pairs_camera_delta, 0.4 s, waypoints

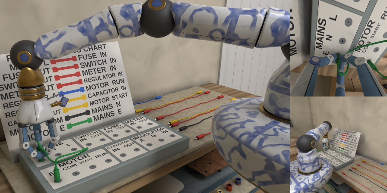R -271 146 736, 3 96 26, 40 23 -89, 5, tips 0 -12 145, 7 5 143, -4 10 144. Base. Camera 461, 0 -94 -34

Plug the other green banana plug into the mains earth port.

position x=+1 y=+12 z=+3 rotation rx=-0.1 ry=+0.1 rz=-0.3 grip=+15 thumb thumb_x=+0 thumb_y=+24 thumb_z=-15 index index_x=-26 index_y=-15 index_z=-21 middle middle_x=+24 middle_y=-21 middle_z=-23 | base forward=+0 left=+0 turn_left=+0.0
